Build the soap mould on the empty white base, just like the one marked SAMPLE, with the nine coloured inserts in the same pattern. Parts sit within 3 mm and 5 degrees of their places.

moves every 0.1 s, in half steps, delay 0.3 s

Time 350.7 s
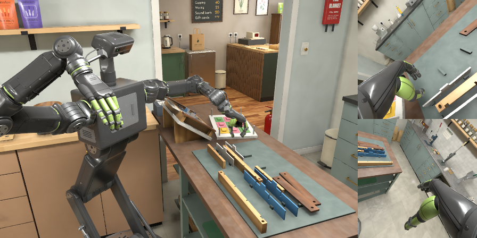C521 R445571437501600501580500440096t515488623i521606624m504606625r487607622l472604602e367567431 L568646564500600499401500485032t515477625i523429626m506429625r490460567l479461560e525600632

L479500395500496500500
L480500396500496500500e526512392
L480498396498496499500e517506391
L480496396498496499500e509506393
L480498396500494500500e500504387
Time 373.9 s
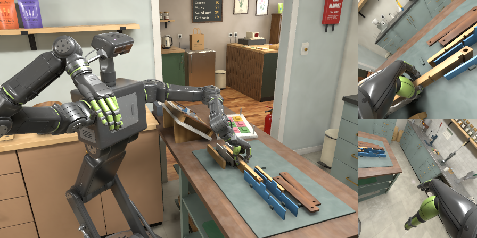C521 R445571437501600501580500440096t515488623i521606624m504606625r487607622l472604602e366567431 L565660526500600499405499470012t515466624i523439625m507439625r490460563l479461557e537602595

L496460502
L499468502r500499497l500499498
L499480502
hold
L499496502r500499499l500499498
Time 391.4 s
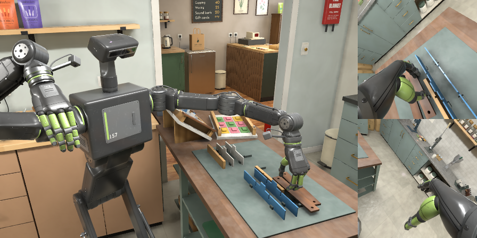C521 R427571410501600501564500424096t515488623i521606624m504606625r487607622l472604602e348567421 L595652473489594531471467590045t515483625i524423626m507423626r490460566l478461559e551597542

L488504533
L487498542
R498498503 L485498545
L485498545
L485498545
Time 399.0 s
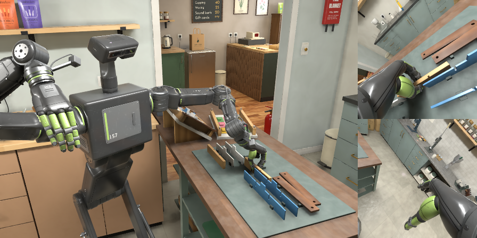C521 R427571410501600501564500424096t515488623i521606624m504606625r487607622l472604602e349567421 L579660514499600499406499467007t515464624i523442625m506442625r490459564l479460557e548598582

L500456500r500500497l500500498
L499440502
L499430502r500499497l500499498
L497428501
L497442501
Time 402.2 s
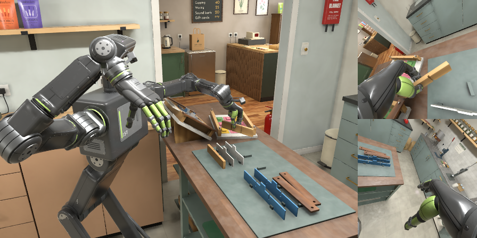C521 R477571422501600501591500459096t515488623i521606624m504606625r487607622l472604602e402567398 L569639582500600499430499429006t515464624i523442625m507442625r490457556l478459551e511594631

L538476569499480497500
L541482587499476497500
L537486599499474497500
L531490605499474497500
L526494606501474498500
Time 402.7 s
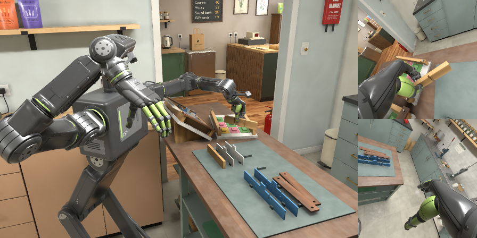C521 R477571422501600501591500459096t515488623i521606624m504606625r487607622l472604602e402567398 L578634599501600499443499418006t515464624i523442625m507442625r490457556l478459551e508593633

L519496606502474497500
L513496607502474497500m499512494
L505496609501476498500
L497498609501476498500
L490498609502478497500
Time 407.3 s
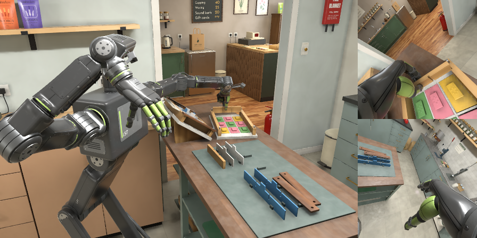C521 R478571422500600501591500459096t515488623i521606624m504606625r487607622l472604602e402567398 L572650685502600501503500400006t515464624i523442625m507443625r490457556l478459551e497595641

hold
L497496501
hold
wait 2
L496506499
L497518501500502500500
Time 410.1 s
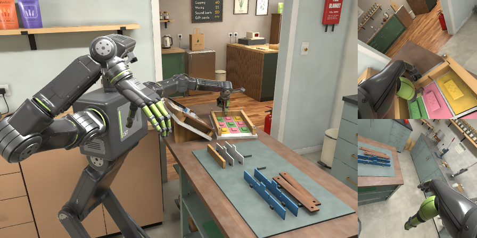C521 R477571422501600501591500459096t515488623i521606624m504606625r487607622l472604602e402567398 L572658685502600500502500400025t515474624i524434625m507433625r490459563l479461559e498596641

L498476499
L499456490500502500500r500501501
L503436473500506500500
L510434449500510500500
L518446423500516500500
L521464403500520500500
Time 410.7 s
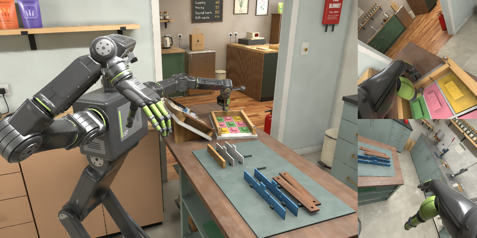C521 R478571423500600501591500459096t515488623i521606624m504606625r487607622l472604602e402567398 L572651684502600500501500400026t515473624i523433625m507433625r490460566l479461560e496595642

L517482394499522502500
L515492390499522502500
L512496391499522502500
L508498390498524499500
L502498389498524499500
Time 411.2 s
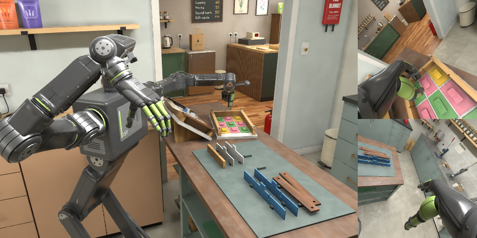C521 R477571422500600501591500459096t515488623i521606624m504606625r487607622l472604602e402567398 L577641660501600500483501401026t515473624i523433625m507433625r490460566l479461560e496594642

L496498390499524502500
L494498390499524502500
L491498391499524502500
L488496391499524502500e523500487
L484498391498524499500e527498482
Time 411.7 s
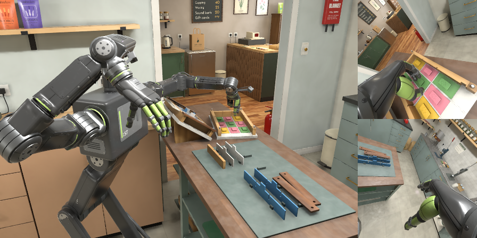C521 R477571422500600501591500459096t515488623i521606624m504606625r487607622l472604602e402567398 L579641630501600500462501408026t515473624i523433625m507433625r490460566l479461560e499595640

L477498394498526499500
L471498395499526502500
L467496394499526502500
L464498395499526502500
L462498398499526502500
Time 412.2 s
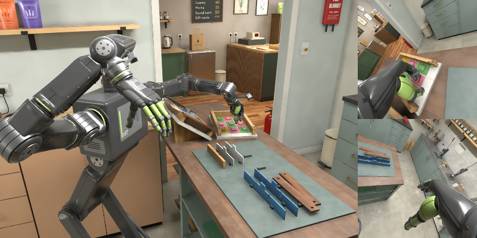C521 R478572422500600501591500459096t515488623i521606624m504606625r487607622l472604602e402567398 L574641600501600500441500419026t515473624i523433625m507433625r490460566l479461560e506596635

L458498400500528500500e533500469
L453498401500528500500
L446498404499528502500
L443500405499528502500
L441504408499530502500
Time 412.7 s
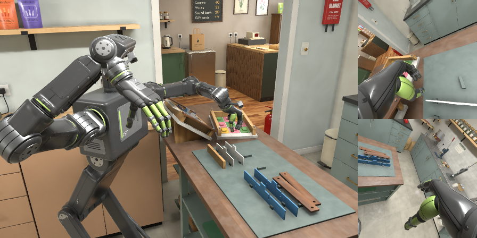C521 R478572422500600501591500459096t515488623i521606624m504606625r487607622l472604602e402567398 L564641572501600500423500437026t515473624i523433625m507433625r490460566l479461560e516597625

L437508410499530502500e534510448
L439520421499528502500e530500451
L449538440500524500500e523502458
L463544461498516499500e513514473
L481538482e506516484
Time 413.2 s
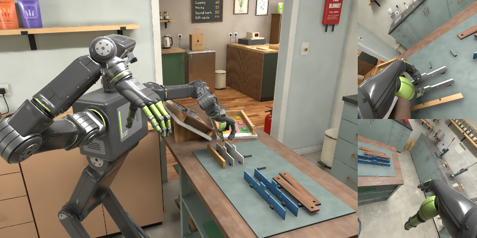C521 R477571422501600501591500459096t515488623i521606624m504606625r487607622l472604602e402567398 L548643546500600500408499460026t515473624i523433625m507433625r490460566l479461560e525599612

L494524498499502502500
hold
hold
L499498502
hold
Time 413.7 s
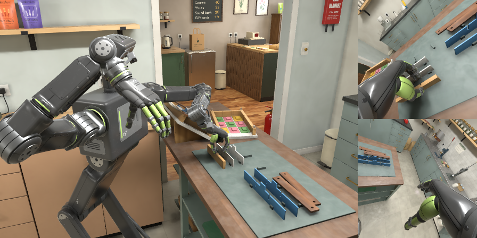C521 R477572422501600501591500459096t515488623i521606624m504606625r487607622l472604602e402567398 L542652539499600499405499470026t515473624i523433625m507433625r490460566l479461560e527602608

hold
hold
hold
L501500503
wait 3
L499506504t500497499m500501499
L501514506t500493499i500502500m500503499r500499498l500500498
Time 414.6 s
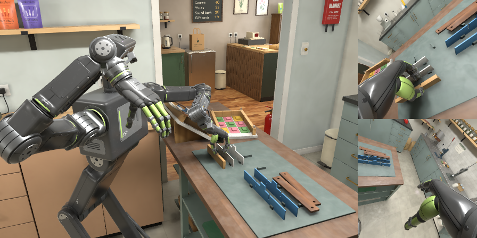C521 R477572422501600501591500459096t515488623i521606624m504606625r487607622l472604602e402567398 L542652539499600499405499470026t515473624i523433625m507433625r490460566l479461560e527602608

L499524504t500498500i500499500m500501500r500499500l501500500
L499530502t500496499i500501500m500502500r500500499l500500499
L499526502t500503501m500499501r500500501l500500501
L499518502
Lr500500501
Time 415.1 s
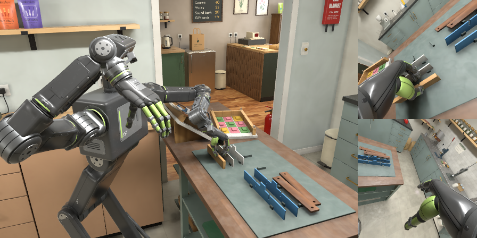C521 R477572422501600501591500459096t515488623i521606624m504606625r487607622l472604602e402567398 L543658540499600499405499470020t515469624i523433625m507435625r490459565l479461559e526605608

Lt500502500
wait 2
Lt500495500i500503501m500506500
hold
Lt500495500i500505500m500506500
Lt500495500i500507500m500506500
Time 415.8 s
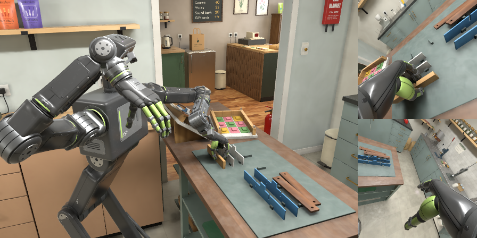C521 R477572422501600501591500459096t515488623i521606624m504606625r487607622l472604602e402567398 L543660540499600499405499470022t515471624i523434625m507435626r490460566l478461560e526606608

Lt500496500i500506500m500506500
Lt499500500i500506500m500504500
Li500507499m500500499
L499500502t500493498i500503499m499504498
Lt502483495i499505498m499507497r500500498l501500498
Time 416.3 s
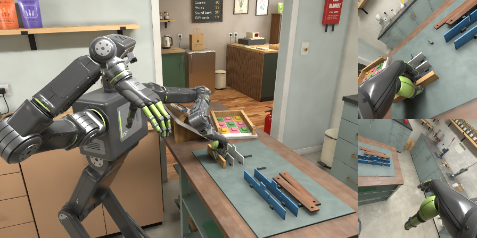C521 R477572422501600501591500459096t515488623i521606624m504606625r487607622l472604602e402567398 L543660540499600499405499470009t515467625i523443626m507443626r490460566l478461560e526606608

Lt503475491i498508496m499511495r500500497
L497498501t503474490i498511495m499512494r500500497l501500497
L499490502r500500497
L499480502t503476491r500500497l501500497
L499470502r500500497
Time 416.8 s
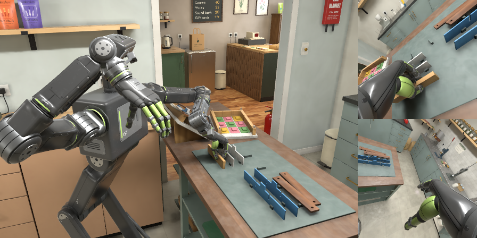C521 R477572422501600501591500459096t515488623i521606624m504606625r487607622l472604602e402567398 L543660540499600499405499470007t515466624i524444626m506444626r490460564l479461558e526606608

L499462502r500500497l500500498
L499464502r500499497l500500498
L499474502
Lr500499498l500499498
hold
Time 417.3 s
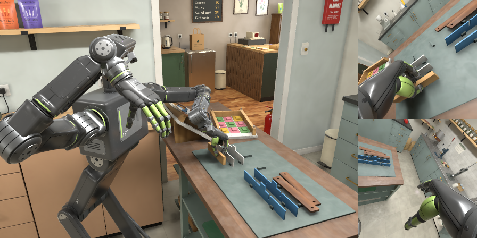C521 R477572422501600501591500459096t515488623i521606624m504606625r487607622l472604602e402567398 L543654540499600499405499470006t515466625i524444625m506444626r490460559l479461554e526603609

L499498502
Lm500513494r499499499l500499499
hold
hold
L499484502r500499499l500499500
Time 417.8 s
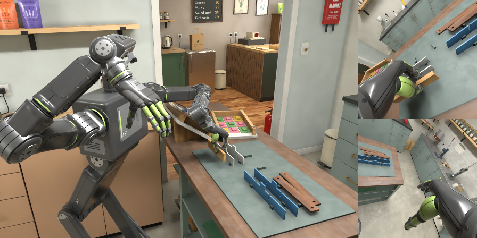C521 R477572422501600501591500459096t515488623i521606624m504606625r487607622l472604602e402567398 L543652540499600499405499470006t515466625i524444625m507444626r490459557l478459552e526602609

L499466504e502476501
L506444513500494500500e501448506
Re500500500 L512428525502488501500e497428512
L524434547503478499500e486432524
L535450566503468499500e478448533
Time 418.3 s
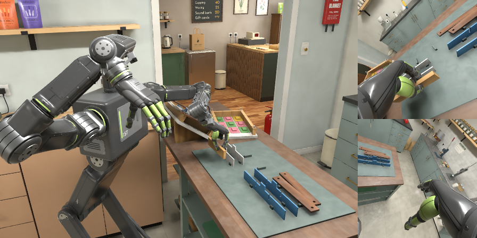C521 R477572422501600501591500459096t515488623i521606624m504606625r487607622l472604602e402567398 L543645541499600499405499468006t516466625i525444625m508444626r490457556l478458551e526597609

L540470577503462502500e476468537
L543486579503462502500e477488535
L543494579504462501500e480502530
L542496578504462501500e482506527
L540498577503462499500e484502521
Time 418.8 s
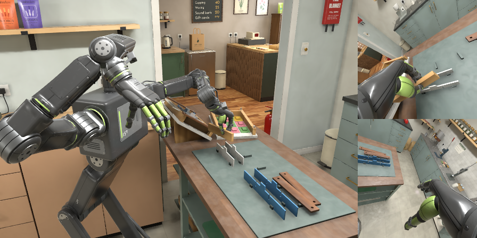C521 R477572422501600501591500459096t515488623i521606624m504606625r487607622l472604602e402567398 L553634558498600501419499442006t516466625i525444625m508444626r490457556l478458551e521585618

L540498577503464499500
L542498578504464501500
L542498578503462502500t503476491m497513493
L540498577503462502500
L540496577504462501500
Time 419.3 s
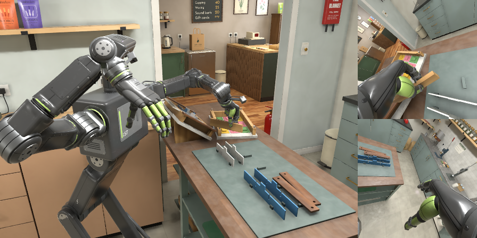C521 R477571422501600501591500459096t515488623i521606624m504606625r487607622l472604602e402567398 L566634581496600503447501415006t516466625i525444625m508444626r490457556l478458551e516586624

L540498577503464499500
L540498577502464501500e503494495
L540504577502462501500
L542510574503464502500
L536526565503468502500
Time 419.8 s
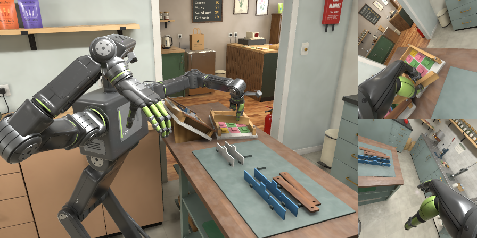C521 R477571422501600501591500459096t515488623i521606624m504606625r487607622l472604602e402567398 L577634601493600503477501403006t516466625i525444625m507444626r490457556l478458551e516587624

L528538552503474499500
L515540532501484498500
L504532512
L497516501
L497502498
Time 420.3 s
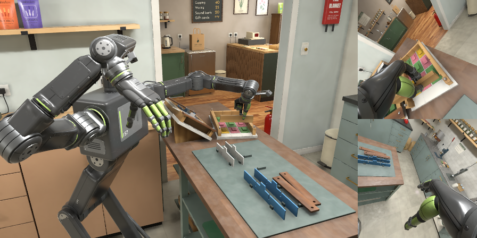C521 R478571422500600501591500459096t515488623i521606624m504606625r487607622l472604602e402567398 L586642616490599502504502400006t516466625i525444625m507444626r490457556l478458551e520589619

hold
hold
hold
hold
hold
hold
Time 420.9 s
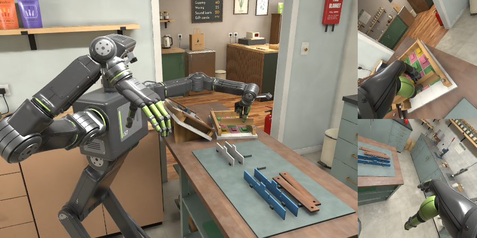C521 R477571422501600501591500459096t515488623i521606624m504606625r487607622l472604602e402567398 L586644616491600502504502400006t516466625i525444625m507444626r490457556l478458551e520590619

hold
L496496499
hold
L497496498m499514492
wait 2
Lm496512493
hold
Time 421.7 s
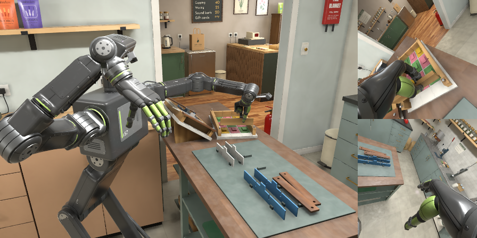C521 R477571422501600501591500459096t515488623i521606624m504606625r487607622l472604602e402567398 L586644616491600502504502400006t516466625i525444625m510445625r490457556l478458551e520590619

hold
L496500502499502502500
L495502504498502503500
L496502507498504503500
L497502505498504503500
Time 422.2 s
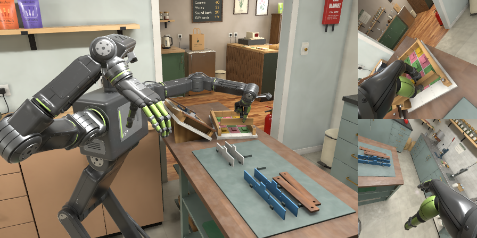C521 R477571422501600501591500459096t515488623i521606624m504606625r487607622l472604602e402567398 L586644616490600502503502400006t516466625i524444625m509445625r490457556l478458551e520590620

hold
hold
hold
L497498501497502501500
L496500502
L497500505497502501500
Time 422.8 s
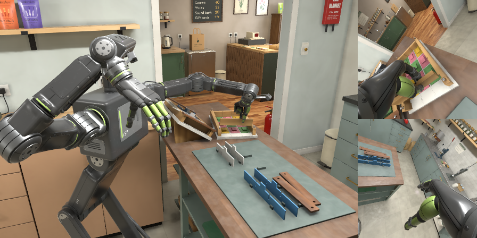C521 R477571422501600501591500459096t515488623i521606624m504606625r487607622l472604602e402567398 L585645617488599500501501400006t516466625i524444625m509445625r490457556l478458551e520591620

L498500503498504499500
L496500502
hold
Lt503475490i497510496
hold
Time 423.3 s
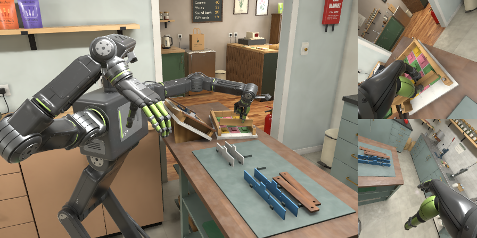C521 R477571422501600501591500459096t515488623i521606624m504606625r487607622l472604602e402567398 L585646618488599499498499400006t516466625i524444625m509445625r490457556l478458551e519591621

hold
L498498499
L498498496499498497500
L498502496
L498506499
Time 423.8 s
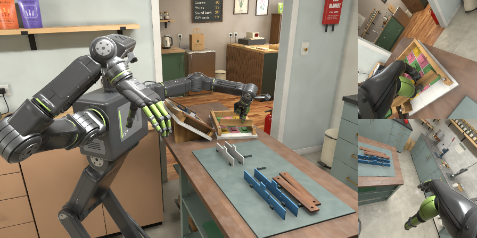C521 R477571422501600501591500459096t515488623i521606624m504606625r487607622l472604602e402567398 L585646618488599499498499400006t516466625i524444625m508445625r490457556l478458551e519591621

L498506499
L498506499
L500506500
hold
L503504499
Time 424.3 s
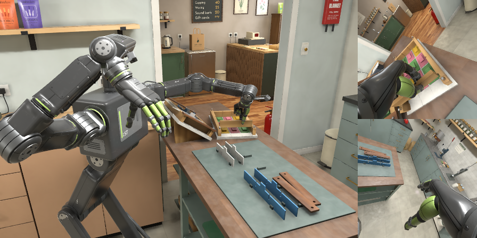C521 R477571422501600501591500459096t515488623i521606624m504606625r487607622l472604602e402567398 L585648617489599499499499400006t516466625i523444625m508445625r490457556l478458551e519592621

L504506501
L504506501501500498500
L502508501501500496500
L501512503499500494500
L499514502500500493500
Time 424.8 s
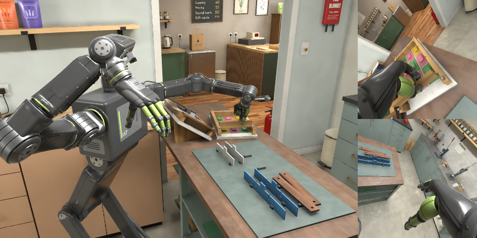C521 R477571422501600501591500459096t515488623i521606624m504606625r487607622l472604602e402567398 L585648617490599499500499400006t516466625i523444625m508446624r490457556l478458551e519592621

L502500501501500503500t504475490i498509497
hold
hold
hold
hold
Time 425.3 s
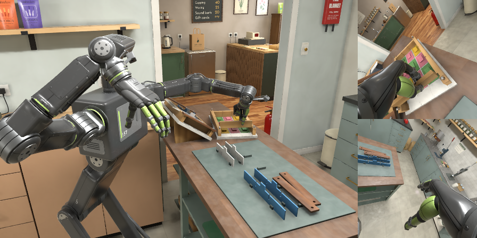C521 R477572422500600501591500459096t515488623i521606624m504606625r487607622l472604602e402567398 L585649617490600499500499400006t516466625i523444626m508446624r490457556l478458551e519592621

hold
L499490502
L499484502499502497500
L500482500499504497500
L500486500498506496500
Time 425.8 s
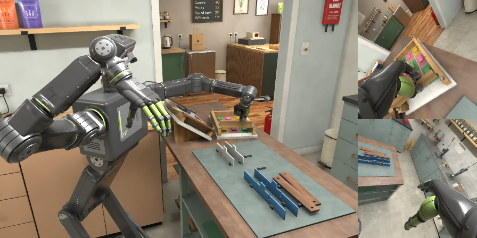C521 R478571422500600501591500459096t515488623i521606624m504606625r487607622l472604602e402567398 L585648617491600499500499400006t516466625i523443626m508446624r490457556l478458551e519592621

L500490500498506496500
L499492502498506499500
hold
hold
hold
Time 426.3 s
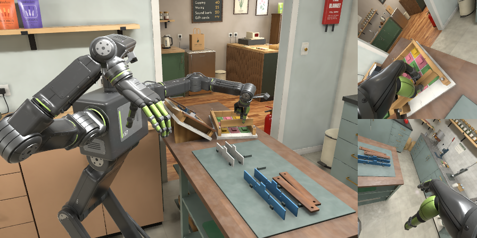C521 R477571422501600501591500459096t515488623i521606624m504606625r487607622l472604602e402567398 L586646617493600498495498400006t517466625i523443626m508446624r490457556l478458551e517591623

L496498499499502502500
L496500502499504504500
L496500502499506504500
L496500499501506506500
hold
L497498501
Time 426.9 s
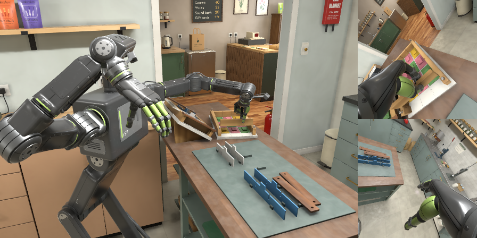C521 R477571422501600501591500459096t515488623i521606624m504606625r487607622l472604602e402567398 L586646618490600497492497400006t517466625i523443626m508446624r490457556l478458551e517591624

hold
Lt501475490m497512494
hold
hold
L497498498
L498500496502500501500
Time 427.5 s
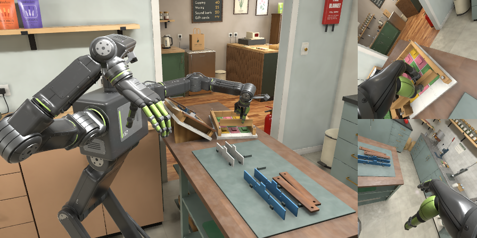C521 R477571422501600501591500459096t515488623i521606624m504606625r487607622l472604602e402567398 L585646618489599498490497401006t516465624i523443626m507445625r490457556l478458551e517591623

L498502496
L498506499
L498508499
L498506499i499511496m499511495
L498504499
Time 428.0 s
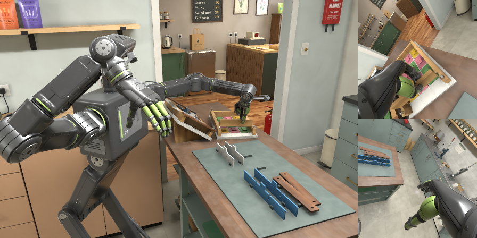C521 R478571422501600501591500459096t515488623i521606624m504606625r487607622l472604602e402567398 L585648618488599499490498401006t516465624i523443626m507445625r490457556l478458551e518592623

hold
L500500500
hold
L500500500501500498500
L498502499501500496500
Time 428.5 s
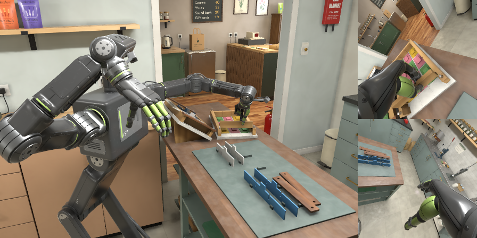C521 R477571422501600501591500459096t515488623i521606624m504606625r487607622l472604602e402567398 L586649617488599499490498400006t516465624i524443626m507445625r490457556l478458551e518592622

L496504499499500494500
L493504500500500493500
L493502500500500493500
hold
hold
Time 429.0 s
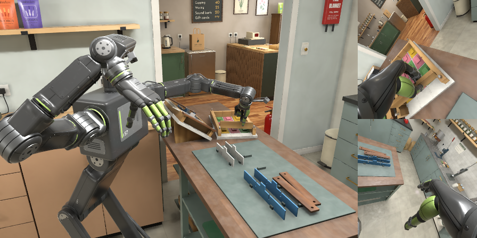C521 R478571422500600501591500459096t515488623i521606624m504606625r487607622l472604602e402567398 L586651617492600499490498400006t516465624i524443626m507445625r490457556l478458551e517593624

L498496499
hold
hold
L498494499501500498500
L499492497502498497500
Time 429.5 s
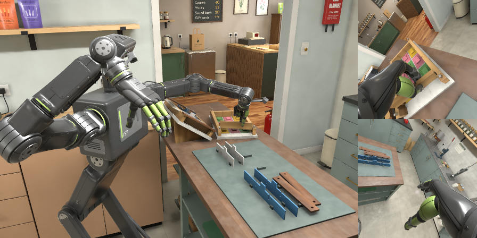C521 R478571422501600501591500459096t515488623i521606624m504606625r487607622l472604602e402567398 L585651617493600499490498400006t516465624i524443626m507445625r490457556l478458551e517593624

L501490496505498496500
L501488496505498496500
L499490497503496495500
hold
L498500499501500496500
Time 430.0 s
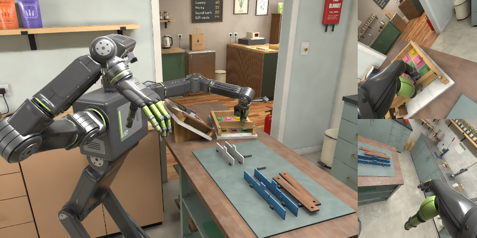C521 R477571422501600501591500459096t515488623i521606624m504606625r487607622l472604602e402567398 L586649617495600502492501400006t516465624i524443626m507445625r490457556l478458551e517593624

L496502499500500493500
L496502499500500493500
L496502499500500493500
L496502499500500493500
hold
